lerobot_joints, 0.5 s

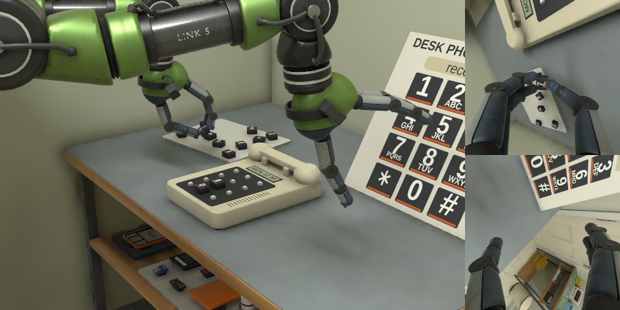R joints 10 -6 104 0 -91 0, 533 -299 1012, 72 -12 -68, 67 -12 73, 126, tips 0 -75 146, 12 74 147, -12 74 147. L joints -10 -11 99 -3 -94 -1, 448 164 930, 55 -7 -83, -81 19 -56, 15, tips 0 15 145, 12 -17 146, -12 -16 146. Torso joints 838. Base. Camera 23 -1002 1339, 36 86 -35, 92 -40 -3
{"right_j1.pos": 9.9, "right_j2.pos": -5.8, "right_j3.pos": 104.3, "right_j4.pos": 0.2, "right_j5.pos": -91.4, "right_j6.pos": 0.1, "right_grip.pos": 100, "right_thumb_x.pos": 0.0, "right_thumb_y.pos": -74.9, "right_thumb_z.pos": 145.6, "right_index_x.pos": 11.5, "right_index_y.pos": 73.7, "right_index_z.pos": 146.7, "right_middle_x.pos": -11.5, "right_middle_y.pos": 73.7, "right_middle_z.pos": 146.7, "left_j1.pos": -10.4, "left_j2.pos": -11.2, "left_j3.pos": 99.1, "left_j4.pos": -3.0, "left_j5.pos": -94.0, "left_j6.pos": -0.8, "left_grip.pos": 12, "left_thumb_x.pos": 0.0, "left_thumb_y.pos": 15.4, "left_thumb_z.pos": 145.1, "left_index_x.pos": 11.5, "left_index_y.pos": -16.8, "left_index_z.pos": 146.2, "left_middle_x.pos": -11.5, "left_middle_y.pos": -15.7, "left_middle_z.pos": 146.2, "t1.pos": 837.6, "forward.pos": 0.0, "left.pos": 0.0, "turn_left.pos": 0.0}

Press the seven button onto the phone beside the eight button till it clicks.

{"right_j1.pos": 10.0, "right_j2.pos": -5.8, "right_j3.pos": 104.4, "right_j4.pos": 0.2, "right_j5.pos": -91.5, "right_j6.pos": 0.1, "right_grip.pos": 100, "right_thumb_x.pos": 0.0, "right_thumb_y.pos": -74.8, "right_thumb_z.pos": 145.6, "right_index_x.pos": 11.5, "right_index_y.pos": 73.6, "right_index_z.pos": 146.8, "right_middle_x.pos": -11.5, "right_middle_y.pos": 73.6, "right_middle_z.pos": 146.8, "left_j1.pos": -23.3, "left_j2.pos": 2.0, "left_j3.pos": 85.6, "left_j4.pos": 20.2, "left_j5.pos": -111.2, "left_j6.pos": 34.0, "left_grip.pos": 0, "left_thumb_x.pos": 0.0, "left_thumb_y.pos": 7.8, "left_thumb_z.pos": 142.6, "left_index_x.pos": 11.5, "left_index_y.pos": -11.0, "left_index_z.pos": 144.6, "left_middle_x.pos": -11.5, "left_middle_y.pos": -8.8, "left_middle_z.pos": 143.7, "t1.pos": 837.6, "forward.pos": 0.0, "left.pos": 0.1, "turn_left.pos": 0.0}
